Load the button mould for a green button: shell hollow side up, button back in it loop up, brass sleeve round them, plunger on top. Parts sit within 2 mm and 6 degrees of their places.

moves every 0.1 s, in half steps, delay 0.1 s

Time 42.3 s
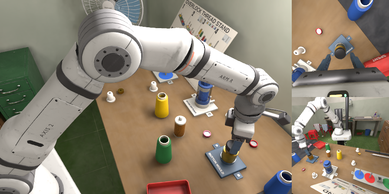C543 R563647349500600500468500405068e482548331

R473444493
R475462493
R485480496
R492492498
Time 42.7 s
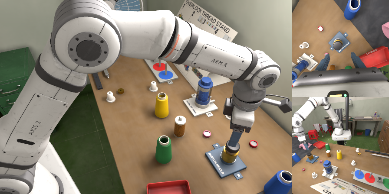C543 R559635348500600500468500405070e475541329

R498498499
hold
hold
hold
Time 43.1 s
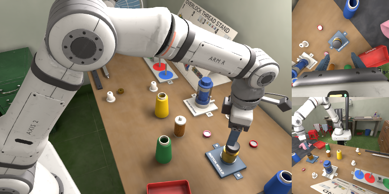C543 R558634348500600500468500405070e474540329

hold
hold
hold
hold
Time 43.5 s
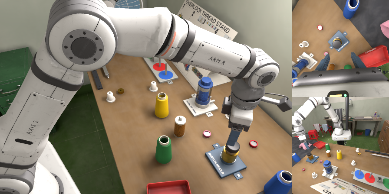C543 R558634348500600500468500405070e474540329

hold
hold
hold
hold
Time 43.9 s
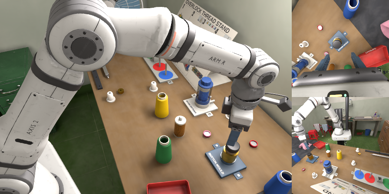C543 R558634348500600500468500405070e474540329

done
